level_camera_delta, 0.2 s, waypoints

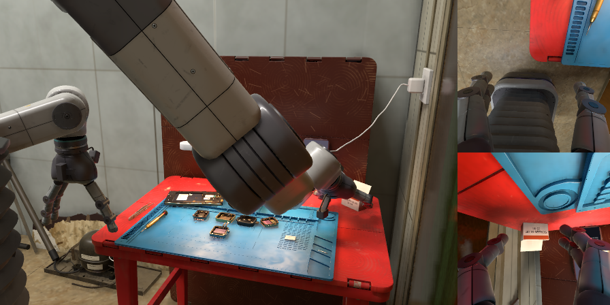R 290 380 881, 50 59 64, -79 1 61, 83, tips 0 -51 146, 12 49 147, -12 49 147. L -306 358 724, -1 100 0, 96 0 -28, 126, tips 0 75 145, 12 -74 147, -12 -74 147. Camera 419, 0 28 96, 100 0 0

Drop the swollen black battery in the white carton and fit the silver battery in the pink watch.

R512504513500500500501t500499500i500500500m500500500 L500500500
